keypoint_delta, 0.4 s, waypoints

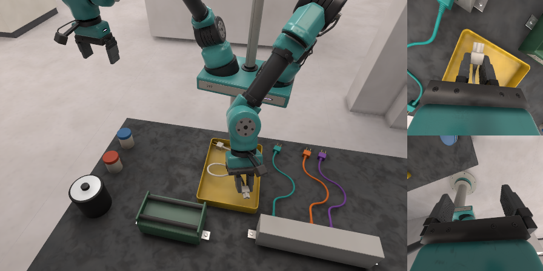R -335 384 733, 0 100 0, -93 0 37, 94. L 105 621 396, 4 88 -46, -99 0 -10, 21. Camera 683, -1 72 70, 100 2 0

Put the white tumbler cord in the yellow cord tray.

R500500500 L501502500521500503480500499
